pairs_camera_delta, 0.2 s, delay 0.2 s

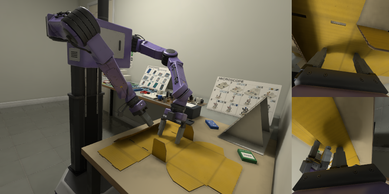R 22 132 755, 60 79 11, -48 25 84, 0. L 104 183 693, -30 96 1, 74 23 -64, 85. Base. Camera 1106, 9 -96 -25

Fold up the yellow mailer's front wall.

R: position x=-35 y=-17 z=+24 rotation rx=-5.4 ry=-3.1 rz=+7.1 | L: position x=-2 y=+6 z=+2 rotation rx=+0.1 ry=+0.1 rz=+0.1 grip=+1 | base forward=+0 left=+0 turn_left=+0.0
